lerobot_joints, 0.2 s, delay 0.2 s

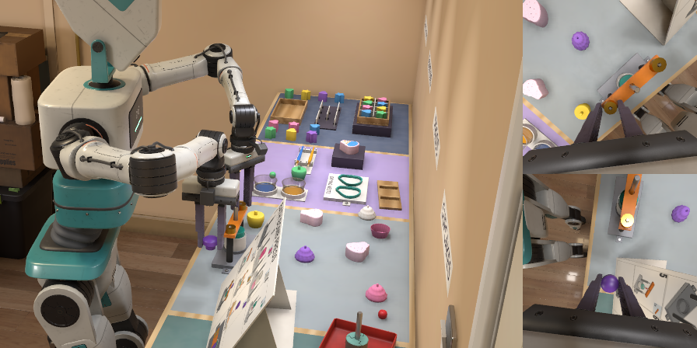R joints 110 50 -109 129 -83 79 -5, 346 -184 148, 0 0 -100, 99 -16 0, 36. L joints 102 27 -107 107 97 -76 -147, 413 86 119, 0 0 -100, -70 -71 0, 37. Torso joints 389. Base. Camera 444 -1747 1049, 1 91 -42, 100 0 4
{"right_j1.pos": 109.8, "right_j2.pos": 49.9, "right_j3.pos": -109.1, "right_j4.pos": 128.6, "right_j5.pos": -82.5, "right_j6.pos": 79.1, "right_j7.pos": -4.8, "right_grip.pos": 28, "left_j1.pos": 101.7, "left_j2.pos": 27.4, "left_j3.pos": -106.6, "left_j4.pos": 107.2, "left_j5.pos": 96.8, "left_j6.pos": -76.5, "left_j7.pos": -147.2, "left_grip.pos": 29, "t1.pos": 389.1, "forward.pos": 0.0, "left.pos": 0.0, "turn_left.pos": 0.0}

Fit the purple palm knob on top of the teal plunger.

{"right_j1.pos": 109.8, "right_j2.pos": 49.8, "right_j3.pos": -109.1, "right_j4.pos": 128.6, "right_j5.pos": -82.4, "right_j6.pos": 79.2, "right_j7.pos": -4.8, "right_grip.pos": 21, "left_j1.pos": 103.0, "left_j2.pos": 27.1, "left_j3.pos": -108.2, "left_j4.pos": 107.1, "left_j5.pos": 97.8, "left_j6.pos": -75.2, "left_j7.pos": -117.2, "left_grip.pos": 29, "t1.pos": 388.8, "forward.pos": 0.1, "left.pos": 0.1, "turn_left.pos": 0.0}
